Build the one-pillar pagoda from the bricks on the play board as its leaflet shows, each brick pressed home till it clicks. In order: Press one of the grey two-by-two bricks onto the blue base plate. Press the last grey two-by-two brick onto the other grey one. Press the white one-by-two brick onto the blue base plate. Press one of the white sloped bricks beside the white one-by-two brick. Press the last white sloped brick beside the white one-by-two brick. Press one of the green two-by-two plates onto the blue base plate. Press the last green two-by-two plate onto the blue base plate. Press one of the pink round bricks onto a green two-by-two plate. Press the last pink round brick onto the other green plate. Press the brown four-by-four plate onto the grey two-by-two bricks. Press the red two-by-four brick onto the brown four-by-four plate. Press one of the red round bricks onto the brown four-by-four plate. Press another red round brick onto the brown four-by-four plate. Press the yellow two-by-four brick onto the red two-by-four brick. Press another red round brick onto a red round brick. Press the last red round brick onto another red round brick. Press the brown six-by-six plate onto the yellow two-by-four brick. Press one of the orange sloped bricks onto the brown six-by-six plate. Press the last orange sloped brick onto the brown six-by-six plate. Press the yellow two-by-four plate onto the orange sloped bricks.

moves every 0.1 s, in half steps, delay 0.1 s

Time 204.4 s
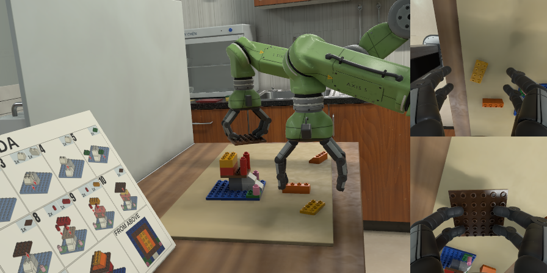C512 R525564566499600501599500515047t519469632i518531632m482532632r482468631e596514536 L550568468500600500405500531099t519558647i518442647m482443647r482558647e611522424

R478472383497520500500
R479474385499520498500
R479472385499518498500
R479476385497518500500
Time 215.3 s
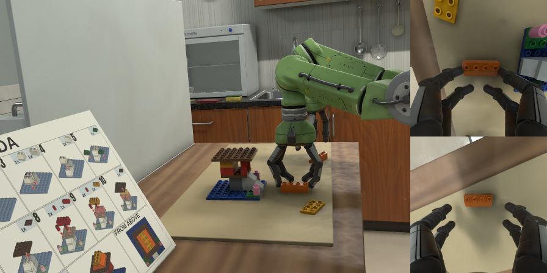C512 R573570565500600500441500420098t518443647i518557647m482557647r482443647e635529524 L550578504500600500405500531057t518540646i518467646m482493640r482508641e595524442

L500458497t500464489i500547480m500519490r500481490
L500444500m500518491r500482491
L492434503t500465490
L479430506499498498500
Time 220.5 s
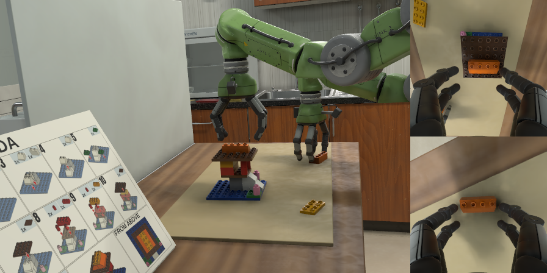C512 R573579565500600500439500421066t518456647i518539647m482539647r482461647e636530523 L521548511500600500404499529072t518544646i518456647m482456647r482544646e573507460

Rt500506500i500488500m500488500r500512500e498502501 L562494427500516500500e559506439
Rt500509500i500488500m500488500r500512500e498504501 L575500411499520498500e574498422
Rt500499500i500501500m500488500r500512500e498504501 L581516402499520498500e583502415
Rm500488500r500512500 L584536399499520498500
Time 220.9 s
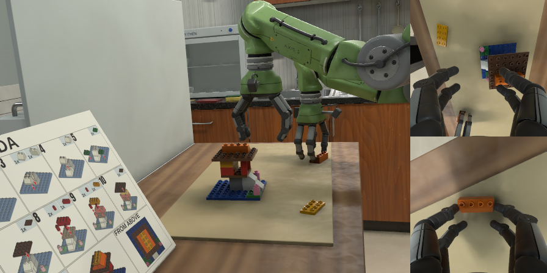C512 R573578565500600500439500421060t518458647i518535647m482526647r482473647e636531523 L535549495499600501408499540072t518544646i518456647m482456647r482544646e589509443

Rt500508499i500488497m500493498r500508498 L582552401496520498500
Rt500522496i500470491m500480491r500520491 L584558402496520498500
R500498500t500533491i500457482m500468482r500532482 L577558410499516498500
R502496499t500534491i500455481m500472484r500528484 L564554423499512498500
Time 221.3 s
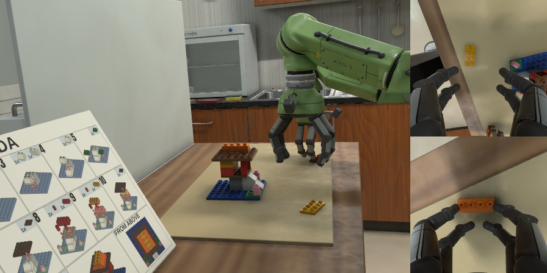C512 R573578565500600500439500421057t518460646i518533646m482505639r482494639e636531523 L552560474499600501415499553072t518544646i518456647m482456647r482544646e610514424

R502488499t500535490i500453480m500481490r500519490 L549544442499510498500
R502478499m500482491r500518491 L533532464
R494470495500494500500 L518518481
R483466488500486500500m500482490
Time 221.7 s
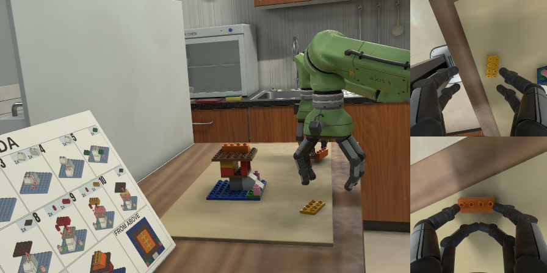C512 R572573564499600500442500419056t518460646i518533646m482505640r482495640e635530523 L560568465500600500417500556072t518544646i518456647m482456647r482544646e619515417

R463464475500472500500
R441462460500454500500
R417460442499436498500 L502500499500502500500
R402454426499424498500
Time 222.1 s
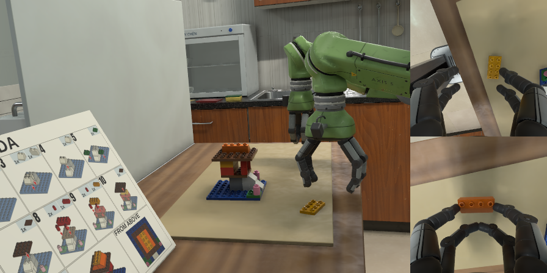C512 R560566556500600500470500405056t518460646i518533646m482505640r482494640e627528526 L560568465500600500418500557072t518544646i518456647m482456647r482544646e619515417

R395450414500418500500
R398448407498418501500
R405448404498420501500
R412448403498422501500
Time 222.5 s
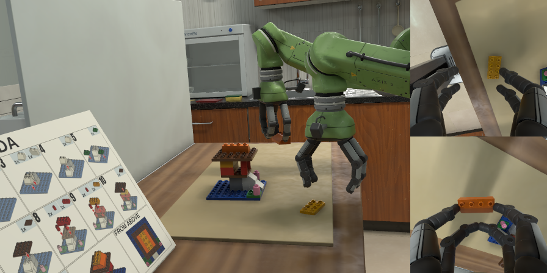C512 R535554534501600501538500407056t518460646i518533646m482505640r482495640e608520525 L560568465500600500418500557072t518544646i518456647m482456647r482544646e619515417

R421450402498424501500
R430452403500428503500
R436464405498430504500
R443480407497432502500
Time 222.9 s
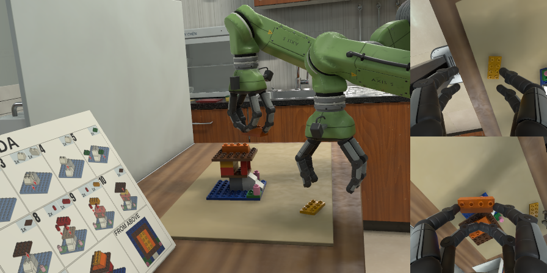C512 R520546513500600501581500441056t518460646i518533646m482505640r482494640e593510518 L560568465500600500418500557072t518544646i518456647m482456647r482544646e619515417

R453494420498440501500
R461500434498450501500
R473510452498462501500
R485522471500476503500
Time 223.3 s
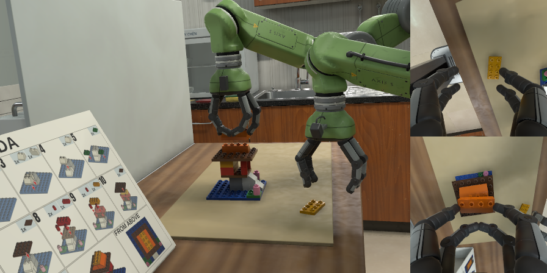C512 R512547499501600501596499472056t518460646i518533646m482505640r482495640e585505512 L560568465500600500418500557072t518544646i518456647m482456647r482544646e619515417

R495528486500488503500
R499524498
R501516502
hold
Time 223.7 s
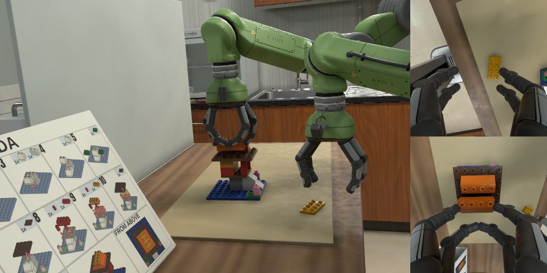C512 R511552498500600501597500475056t518460646i518533646m482505640r482495640e585507511 L560568465500600500418500557072t518544646i518456647m482456647r482544646e620515417

hold
R504498502498500501500
Re505470504
hold
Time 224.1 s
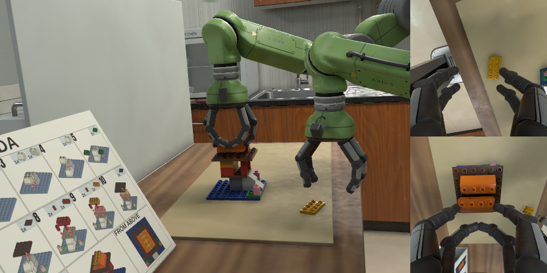C512 R511551498500600500597500475056t518460646i518533646m482505640r482495640e585507511 L560568465500600500418500557072t518544646i518456647m482456647r482544646e620515417

Re503466500
hold
R502500503 L502500503
hold
hold
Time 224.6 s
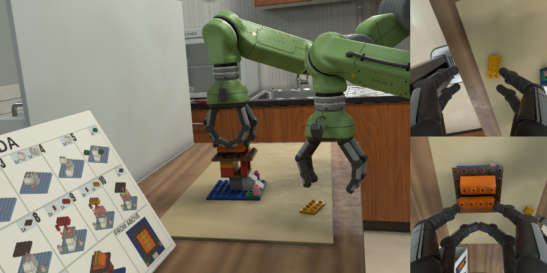C512 R511552498500600500597500475056t518460646i518533646m482505640r482495640e585507511 L560568465500600500418500557072t518544646i518456647m482456647r482544646e619515417

hold
Lt500502501i500498501m500498500r500502501
Lt500510503i500490502m500490502r500510503
Lt500517502i500480501m500480501r500520502
Lt500524499i500475499m500475499r500524499
Lt500516499i500480498m500480498r500519498
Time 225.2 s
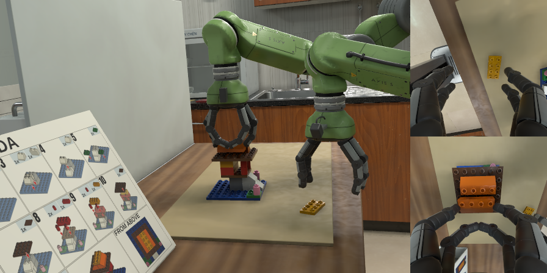C512 R511552498500600500597500475056t518460646i518533646m482505640r482494640e585507511 L560568465500600500418500557118t518567648i518433648m482433648r482567648e619515417

Lt500511498
Rm500483490r500517490 Lt500506498
Rm500483489r500517489 Lt500503499
Rm500484489 Lt500499500i500501500m500501500
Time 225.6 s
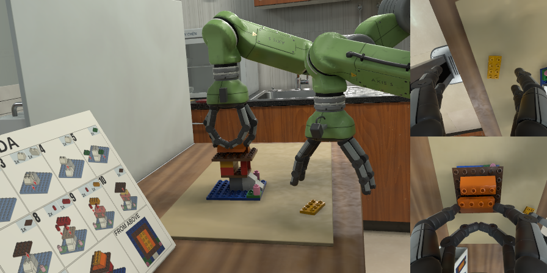C512 R511552498500600500597500475056t518460646i518533646m482505640r482495640e585507511 L560568465500600500418500557126t518574646i518426646m482426646r482574647e619515417

R505500504502500499500 Lt500488500i500507500m500506500r500494500
R508504507504502499500m500483490r500517490 L501496502t500487500i500512500m500512500r500488500
R509506505m500484490r500516490 Lt500490500i500512500m500512500r500489500
R507506502503500500500m500483490r500517490 L503498500t500493500i500511500m500511500r500490500
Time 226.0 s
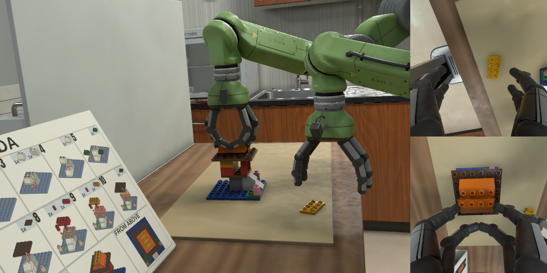C512 R512553499500600502597500474056t518460646i518533646m482505639r482495639e586508511 L560568465500600500418500557107t518561647i518438647m482437647r482563647e619515417

R504504502m500484490r500516490 Lt500495500i500511500m500511500r500489500
R503506500m500482490r500517490 Lt500495500i500511500m500511500r500489500
Lt500495500i500511500m500511500r500489500
R501502502 Lt500494500i500511496m500511497r500489498
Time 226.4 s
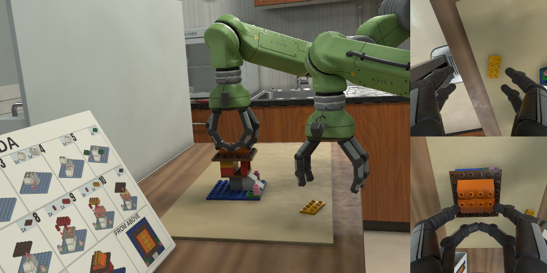C512 R512554499500600503597500475056t518460646i518533646m482505639r482495639e586508511 L560568465500600500418500557087t518554647i518451647m482451647r482550647e619515417

Lt500493500i500512491m500511492r500489493
Lt500492500i500513486m500512486r500488488
Lt500491496i500511488m500512487r500488486
Lt500491493i500510493m500511492r500489491
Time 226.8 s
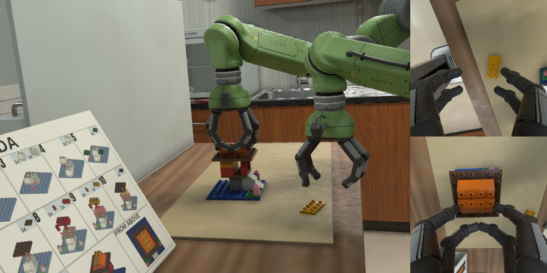C512 R512554499500600503597500475056t518460646i518533646m482505639r482495639e586508511 L560568465500600500418500557057t518542644i518469632m482469632r482532633e619515417

R504506502 Lt500491489i500510497m500510497r500490495
R504516502502500499500 Lt500489488i500506499m500506499r500491499
R507524502500500497500 Lt500490491i500505499m500505499r500494499
R507532502499500496500 Lt500492496i500505500m500505500r500495500
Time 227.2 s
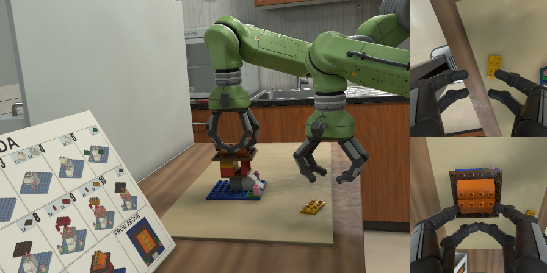C512 R512555499501600504597500474056t518461646i518533646m482505639r482495639e586508511 L560567465500600500418500557035t518529631i518477630m482477630r482522631e619515417

R508534504 Lt500494499i500504500
Lt500495500
R507518502499500498500 Lt500493500
R505504504497500500500 Lt500496498i500503498m500504498r500496498
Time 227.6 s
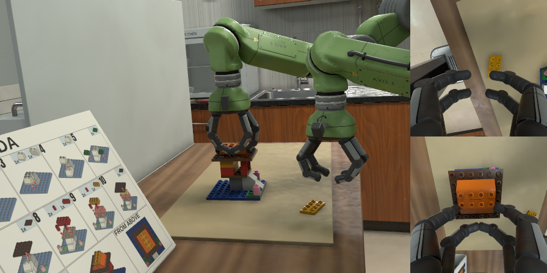C512 R512555499501600504597500474056t518461646i518533646m482505639r482495639e586508511 L560568465500600500418500557026t518522631i518480630m482480631r482520631e619515417

R505500504 Lt500500499i500500501m500501500r500499500
Lt500500499i500502499m500502499r500498499
Lt500499501i500499501m500498501r500502501
hold
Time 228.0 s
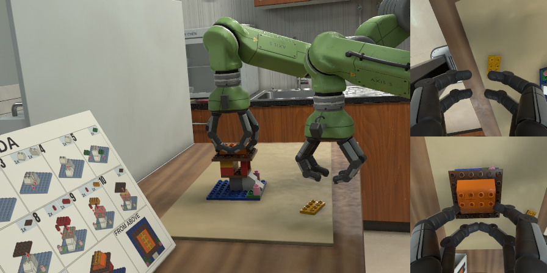C512 R512555499501600503597500474056t518461646i518533646m482505639r482495639e586508511 L560568465500600500418500557023t518521630i518482630m482482630r482518630e619515417

Rt500531492i500457483m500483491r500516491
R504502502t500515498i500479496m500492497r500508497 L485504514
R504500502t500499500i500500501m500499500r500500501 L462512532
Ri500501500m500501500r500499500 L451524538
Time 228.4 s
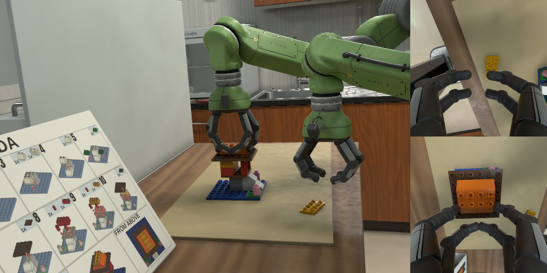C512 R512555499501600503597500474059t518459646i518534647m482506640r482494641e586508511 L556569468500600500418500557023t518520631i518481631m482480631r482520631e615516420

Rt500499500i500501500m500501499r500499499 L455538533
R504496502t500499500i500502500m500502500r500499499 L478538514
R503490500t500497500i500503500m500503500r500497500 L507528492
R504480499t500491500i500510499m500520504r500481504 L519514485
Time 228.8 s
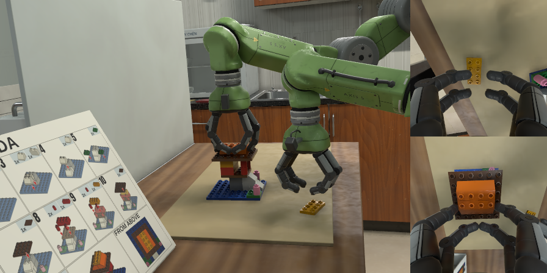C512 R512555500501600503597500474064t518457646i518537647m482508640r482492640e586508511 L550577471501600500418501557023t518520631i518481631m482480631r482520631e611519424

R504472499i500509500m500529506r500471506 L511504491
R510466503t500496500i500505500m500529505r500471505
R516462508t500501500m500519502r500481502
R535472519t500504501r500490501
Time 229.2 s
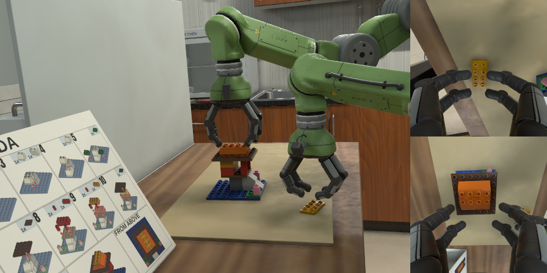C512 R514547500501600503597500474078t518450646i518544647m482539647r482461646e587506512 L551577470500600500418500557023t518520631i518481631m482480631r482520631e612519423

R556488527498498501500t500504500m500505500r500495500
R578502536t500505500
R596508542499498498500
R601520546
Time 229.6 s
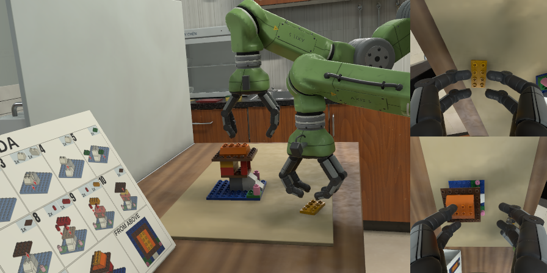C512 R532547509499600501597501476072t518456646i518544647m482544647r482456646e602511516 L551577470500600500418500557023t518520631i518481631m482480631r482520631e612519423

R600534547499500498500
R590552541
R577566534499502498500
R558568526
